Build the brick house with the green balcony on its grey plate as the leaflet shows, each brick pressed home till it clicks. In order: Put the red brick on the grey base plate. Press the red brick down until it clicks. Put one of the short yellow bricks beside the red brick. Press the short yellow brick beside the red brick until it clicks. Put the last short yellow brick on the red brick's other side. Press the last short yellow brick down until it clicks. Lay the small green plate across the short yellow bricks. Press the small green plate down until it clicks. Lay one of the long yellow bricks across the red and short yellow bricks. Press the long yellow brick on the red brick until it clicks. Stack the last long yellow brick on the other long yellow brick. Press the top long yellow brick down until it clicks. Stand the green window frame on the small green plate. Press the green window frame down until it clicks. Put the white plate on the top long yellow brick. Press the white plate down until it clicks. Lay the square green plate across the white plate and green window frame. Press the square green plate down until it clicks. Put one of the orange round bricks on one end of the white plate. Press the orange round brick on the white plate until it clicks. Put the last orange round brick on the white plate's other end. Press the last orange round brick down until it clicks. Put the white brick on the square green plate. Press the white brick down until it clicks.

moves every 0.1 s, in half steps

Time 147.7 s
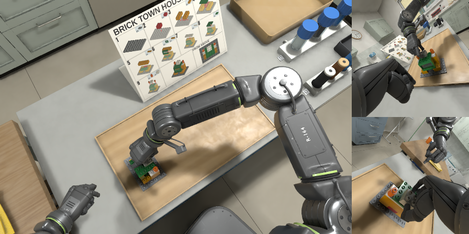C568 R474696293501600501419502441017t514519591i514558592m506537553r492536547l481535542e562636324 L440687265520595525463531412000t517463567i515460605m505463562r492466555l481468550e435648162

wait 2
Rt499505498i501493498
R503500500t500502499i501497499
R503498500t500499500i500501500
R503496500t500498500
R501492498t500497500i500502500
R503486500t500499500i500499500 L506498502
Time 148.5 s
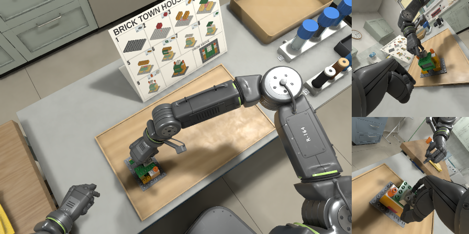C568 R474696293501600501419502441020t514516591i514560592m506537553r492536547l481535542e562636324 L440687265520595525463531412000t517463567i515460605m505463562r492466555l481468550e435648162

R504470501t499497500i499503500 L524496518
R511454508t498492501i498509500m500499504r500498502l500500502 L547492537
R530442530t499487506i499515505m500499506r500498505l500499502e510490503 L573490559e495482554
R551440553499500502500t499486511i499517512m500499506r500499504l501498505e559486511 L591486572
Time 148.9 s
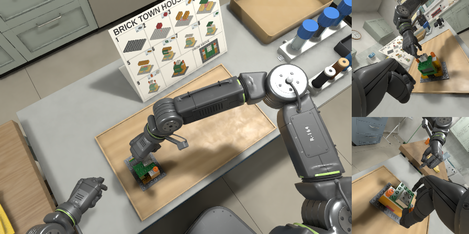C568 R476689295502600501419502441034t513507594i512571595m506536557r492534550l481534544e564634325 L447687271520595525463531412000t517463567i515460605m505463562r492466555l481468550e435647166

R572454574t502485512i500515512m500500505r500500503l501499503e584496515 L603486582
R584470588m500500504r500501504e592504514 L607484584
R590482594t500495503l500500501e592516511 L608486586
R590488597l500500501e588514506 L603490582
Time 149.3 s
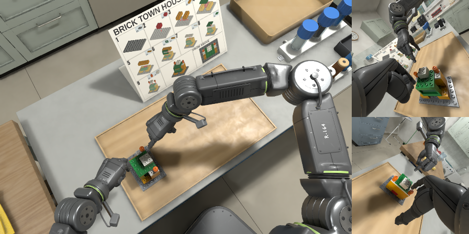C568 R488684309500600501419501441052t514495604i513583605m506536562r492535554l482533547e578634327 L464685285520595525463531412000t517463567i515460605m505463562r492466555l481468550e435642179

R591492595498500499500l500500501e583516502 L586504569
R590492594r500499501l500500501e576516499 L563516549
R577492580l500500501e562512497 L537520527
R562494564500500500500l500500501e545508496 L517518510
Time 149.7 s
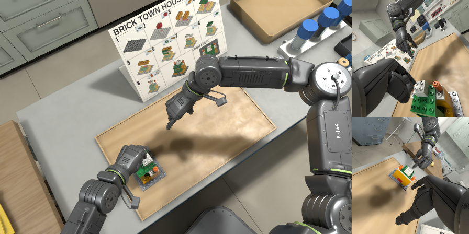C568 R502683324500600500419500441052t513495604i513583605m506536562r492534555l482533548e591636327 L473687293520595525463531412000t517463567i515460605m505463562r492466555l481468550e437638191

R539496539l500500501 L507512500
R520498517
Rl501500501
hold
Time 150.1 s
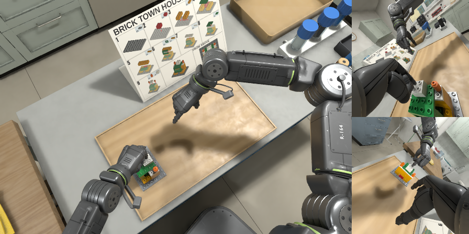C568 R505683328500600500419500441052t513495604i513583605m506536562r492534555l482533550e594637327 L474688293520595525463531412000t517463567i515460605m505463562r492466555l481468550e437639192

hold
hold
hold
R500498497 L500498497
R498498496 L498498496
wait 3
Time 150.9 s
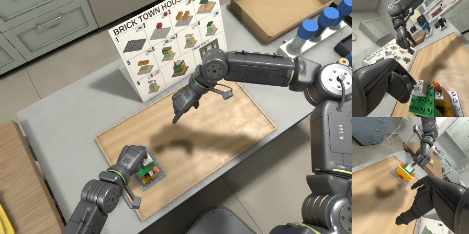C568 R505683327500600500419500441052t513495604i513583605m506536562r492534555l482533550e594637327 L473688293520595525463531412000t517463567i515460605m505463562r492466555l481468550e437639192

hold
L501508496
L501518496
L499526494
L499530494
